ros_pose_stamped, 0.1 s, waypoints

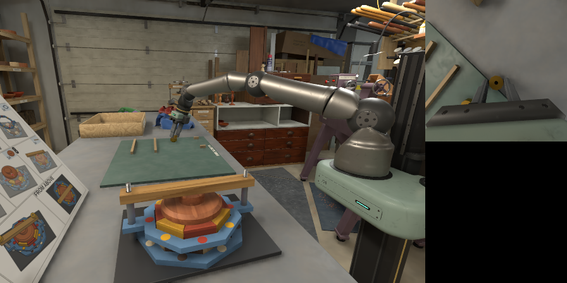R 561 -593 21, 32 -8 -94, -66 -74 -16, 35. Base. Camera 646 517 293, -24 -93 -27, -97 24 1
pose: {position: {x: 0.5612, y: -0.5927, z: 0.0211}, orientation: {x: -0.917, y: 0.362, z: -0.165, w: 0.022}}
gripper: {position: 0.0353}
base: {forward: 0.0000, left: 0.0000, turn_left: 0.000}

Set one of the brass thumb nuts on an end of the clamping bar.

pose: {position: {x: 0.5608, y: -0.5928, z: 0.0207}, orientation: {x: -0.914, y: 0.369, z: -0.166, w: 0.020}}
gripper: {position: 0.0183}
base: {forward: 0.0000, left: 0.0004, turn_left: 0.000}
